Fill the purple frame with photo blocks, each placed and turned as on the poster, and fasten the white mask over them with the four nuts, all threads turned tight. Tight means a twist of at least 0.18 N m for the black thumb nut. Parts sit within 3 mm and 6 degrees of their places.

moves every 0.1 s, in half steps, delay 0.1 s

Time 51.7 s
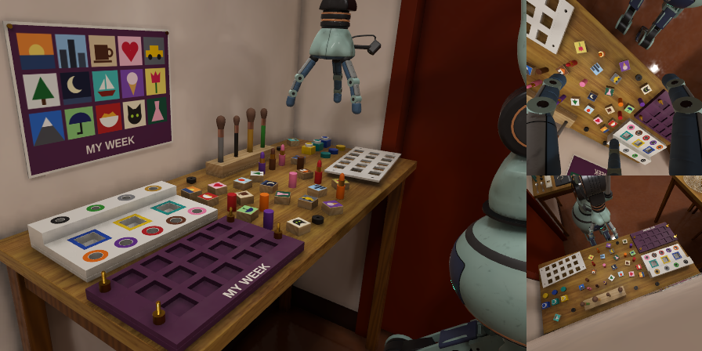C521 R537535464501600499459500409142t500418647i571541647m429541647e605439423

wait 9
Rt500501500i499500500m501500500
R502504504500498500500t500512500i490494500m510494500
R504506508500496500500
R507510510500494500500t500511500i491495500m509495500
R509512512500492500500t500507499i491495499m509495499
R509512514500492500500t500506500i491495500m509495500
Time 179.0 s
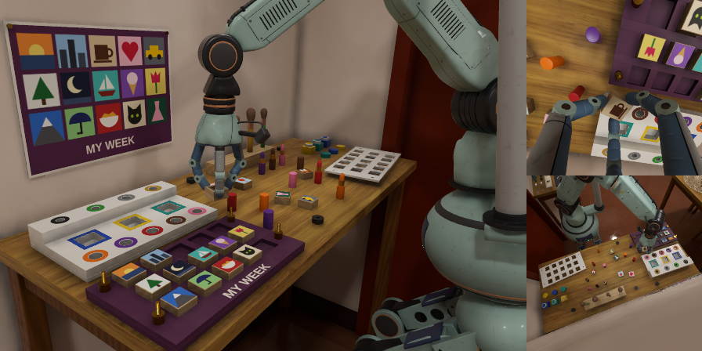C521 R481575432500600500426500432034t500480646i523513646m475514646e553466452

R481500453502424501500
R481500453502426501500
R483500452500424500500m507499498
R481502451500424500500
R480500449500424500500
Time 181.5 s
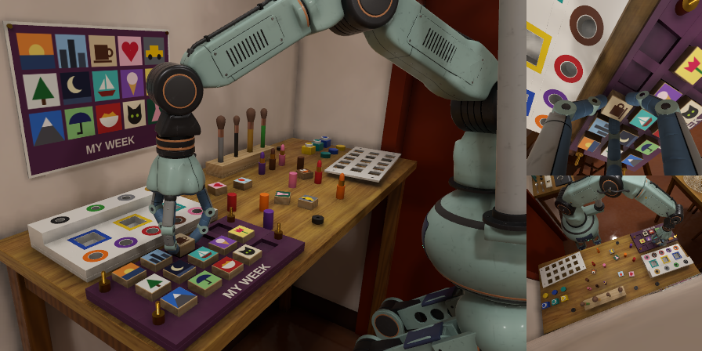C521 R468586400500600500584500445034t500480646i523514646m475514646e540487433

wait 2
Rt500501500i496499499m504500499
Rt500500499i499500500m501500500
Rt500498500i502501500m498501500
Rt500495500i504502500m497502500
Rt500490501i506504500m495503500
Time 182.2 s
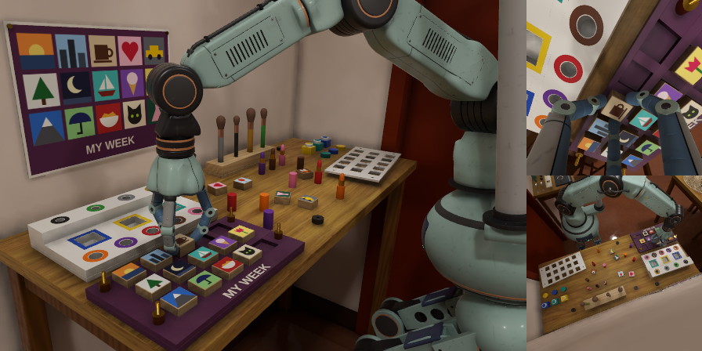C521 R468586399500600500584500445037t500479646i524514646m474515647e540487433

Ri505503500m495503500
Rt500494500i501500500m499501500
Ri499499500m501500500
R501500498m502499500
R503500497
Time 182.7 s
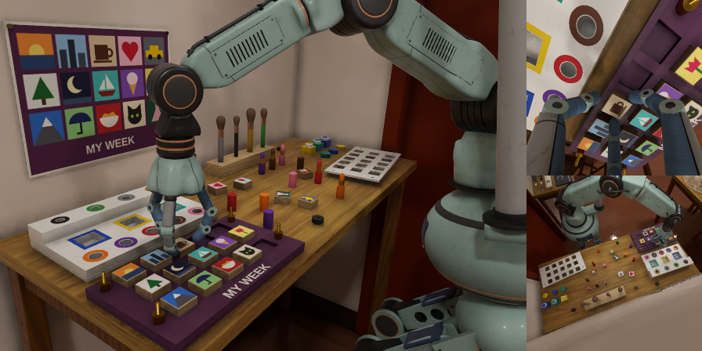C521 R468586400500600500584500445048t500469647i528516646m471517646e540487433

R504500498
R504500498
R504490498
R503474500
R503466521500510500500
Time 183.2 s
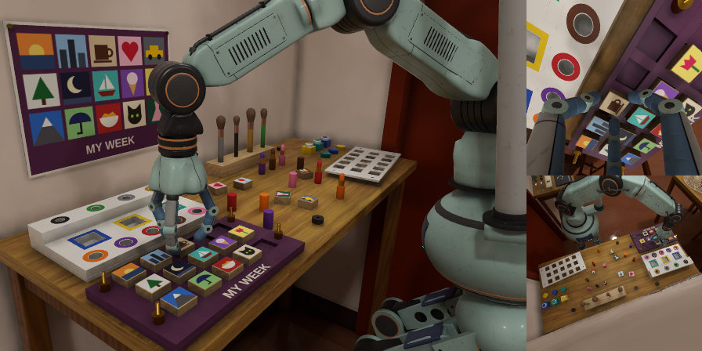C521 R469584399500600500584500445047t500469646i527516646m473516646e541486433

R505472556500530500500
R508484587500548500500
R509492601500562500500
R510498604500570500500
R511500600500572500500
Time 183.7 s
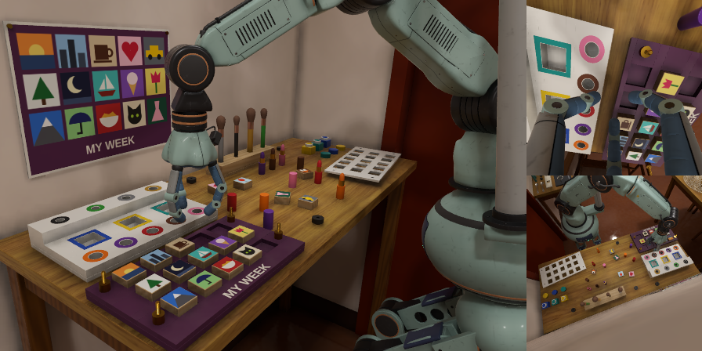C521 R471579419500600500555500416047t500469646i527516646m473516646e544478442

R510500594500572500500
R510498591500572500500
R510500591500572497500
R510500591500572497500
R510500594500572500500
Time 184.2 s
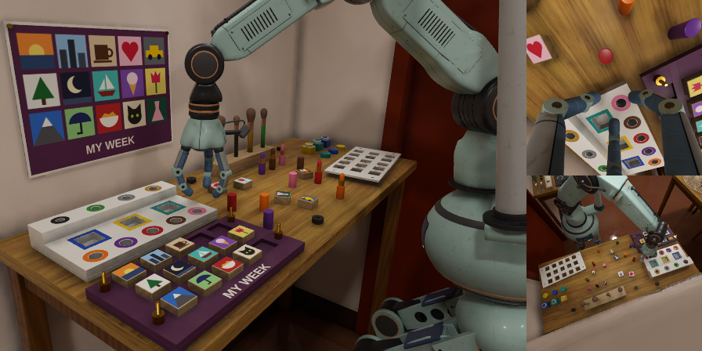C521 R473579445500600500488500401047t500469646i527516646m473516646e547472455

R510500597502572501500
R511502600500570500500
R510502597500564500500
R509506583501552498500
R506512559501534498500
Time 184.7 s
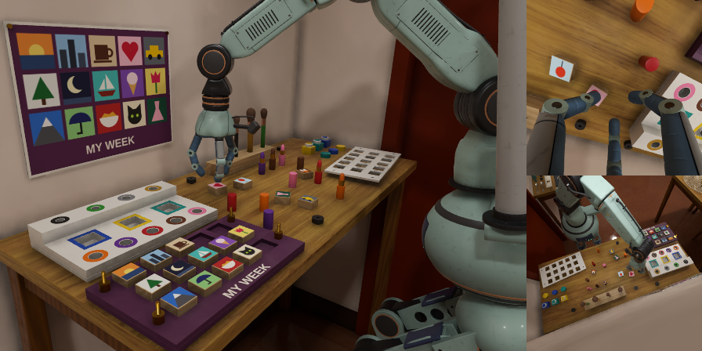C521 R476579471500600500431500428047t500469646i527516646m473516646e549471467

R502512535500518500500
R501506514
hold
hold
hold
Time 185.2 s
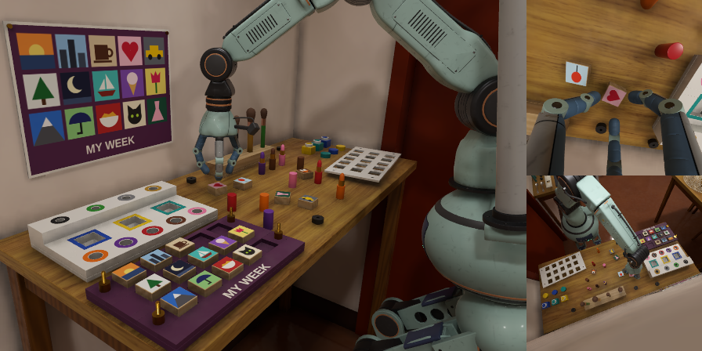C521 R476581478500600500422500437047t500469646i527516646m473516646e549472471

hold
R499510502500494500500t500499500i501501500m499500500
R500522503500490500500
R500532503500492500500
R500534503500494500500t500499500
R500530500
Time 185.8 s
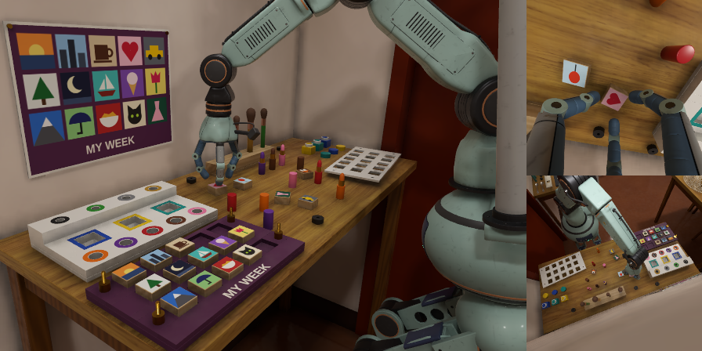C521 R476586478500600500426500433048t500468646i528516646m472516646e547474471

R500522500
R500510500
hold
hold
R500502500t500511500i490494500m510495500
Rt500503499i496498499m504498499
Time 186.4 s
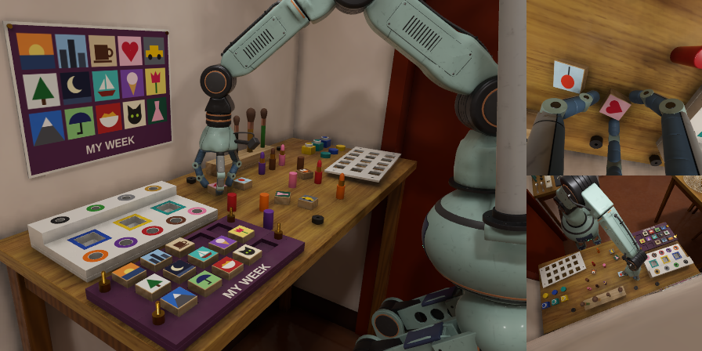C521 R476590478500600500427500432049t500467646i528517646m472516646e546476472

R500502500t500503500i497498500m503499500
R500500500t500505500i501501500m499501500
R500490500t500504500
R500474497500498500500t500504500
R500456482500490500500i497498499m503499499
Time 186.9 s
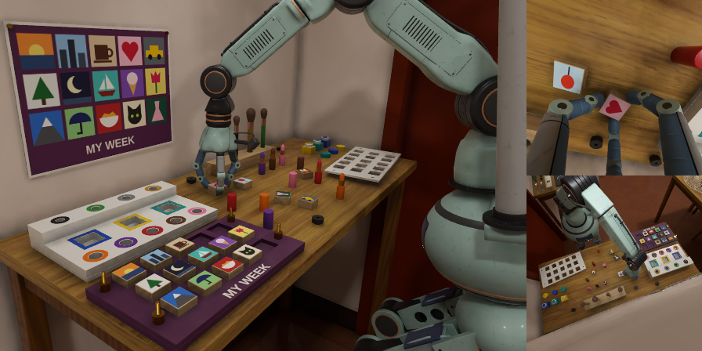C521 R476590478500600500427500432039t500476646i526514647m475514647e546476472

R500444459500478500500t500503499i492496498m507496498
R499454429500458500500t500504499m508496498
R499470408501438498500i494497498
R497486404503428500500t500500501i498499501m502499501
R497494407500426500500t500501500i499499500m500500501
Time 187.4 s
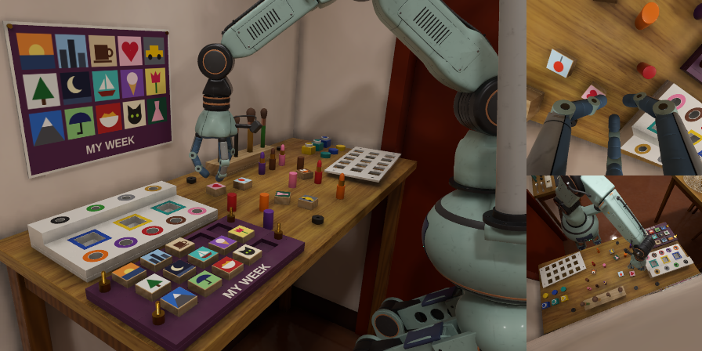C521 R476578464500600500451500413026t500480645i519511645m481511645e550470465

R499500411498426499500t500498501i500500502m499500502
R499500413500426500500t500502499i499499499m502499499
R499500413500426500500t500499501i502501501m499500501
R499500413500426500500i500500501m500500501
R498502412500428500500m499500501
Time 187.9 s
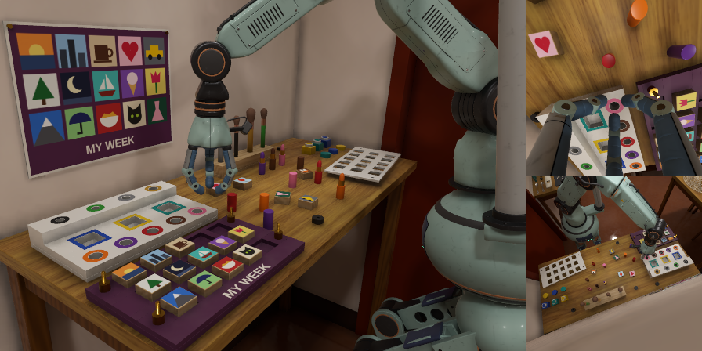C521 R476578439500600501521500402025t500480646i518510646m482510646e549470454

R497504409500428500500
R499508408500432500500
R498512412499438502500
R500522435497458500500
R501530462498478499500
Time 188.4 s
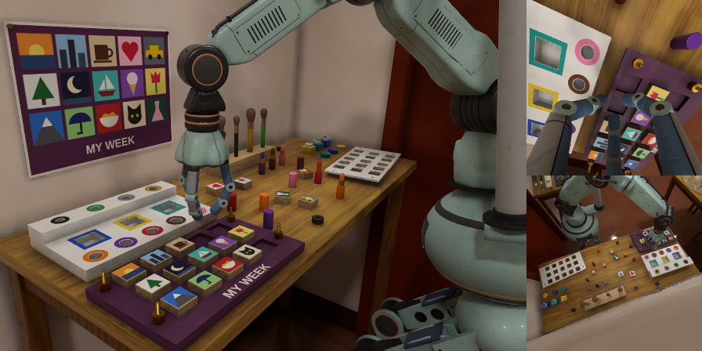C521 R476579415500600501577501436027t500479647i518511647m481511647e547474442

R499520486500490500500
R500506497
hold
R500500500
R500496500t500495500i505503500m496503500
